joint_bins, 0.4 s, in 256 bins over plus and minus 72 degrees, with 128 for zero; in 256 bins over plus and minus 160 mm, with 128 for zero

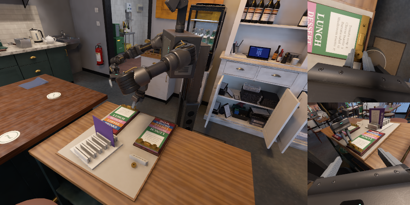R joints 59 35 -78 84 -44 36 -148, 506 -51 1004, -23 91 -35, 96 26 4, 110. L joints 74 27 -109 133 -72 -47 -24, 384 148 924, 28 -19 -94, -57 -82 0, 24. Torso joints 860. Base. Camera 406 1100 1546, -15 -84 -52, -99 14 6

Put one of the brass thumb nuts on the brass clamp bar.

128 128 128 128 128 128 128 255 126 130 128 127 130 127 123 1 128 128 128 128
